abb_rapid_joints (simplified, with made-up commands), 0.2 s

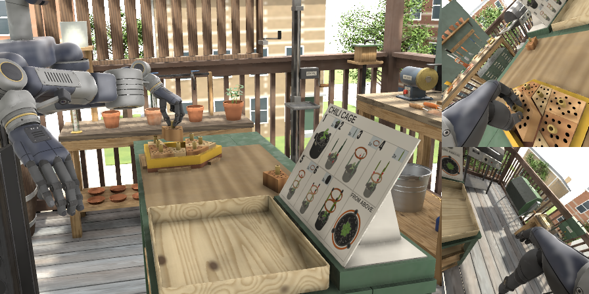R joints 13 97 77 104 -61 -92 -75, 323 -573 249, 3 -3 -100, 78 -63 5, 96, tips 15 -12 123, 21 106 124, 4 106 125, -13 107 122, -28 104 102. L joints 107 72 -77 109 88 -69 -15, 382 420 165, 5 -2 -100, -97 24 -5, 8, tips 15 -35 124, 23 -58 125, 6 -58 125, -10 -42 56, -22 -42 51. Torso joints 585. Base. Camera 657 -1353 559, -5 96 -27, 100 4 -3
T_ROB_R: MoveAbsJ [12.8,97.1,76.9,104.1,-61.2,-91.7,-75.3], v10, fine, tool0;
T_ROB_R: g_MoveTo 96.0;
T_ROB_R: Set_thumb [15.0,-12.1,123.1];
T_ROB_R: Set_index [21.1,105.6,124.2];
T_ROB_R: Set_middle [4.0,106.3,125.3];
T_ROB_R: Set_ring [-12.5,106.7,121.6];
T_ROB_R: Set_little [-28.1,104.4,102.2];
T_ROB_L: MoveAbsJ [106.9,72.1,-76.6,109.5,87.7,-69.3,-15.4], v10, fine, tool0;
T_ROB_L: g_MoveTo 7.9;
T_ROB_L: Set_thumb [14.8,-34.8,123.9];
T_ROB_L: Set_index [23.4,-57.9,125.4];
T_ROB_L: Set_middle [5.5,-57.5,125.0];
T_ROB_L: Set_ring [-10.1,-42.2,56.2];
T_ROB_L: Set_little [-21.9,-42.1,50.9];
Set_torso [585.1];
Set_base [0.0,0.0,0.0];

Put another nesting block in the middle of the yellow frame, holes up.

T_ROB_R: MoveAbsJ [12.9,97.1,76.9,104.1,-61.1,-91.7,-75.4], v10, fine, tool0;
T_ROB_L: MoveAbsJ [106.5,68.2,-74.8,106.6,84.7,-72.0,-18.3], v150, fine, tool0;
T_ROB_L: g_MoveTo 0.0;
T_ROB_L: Set_thumb [16.0,-44.3,120.8];
T_ROB_L: Set_index [22.5,-53.2,123.9];
T_ROB_L: Set_middle [5.5,-51.9,122.3];
T_ROB_L: Set_ring [-10.5,-41.7,56.7];
T_ROB_L: Set_little [-21.5,-42.2,50.7];
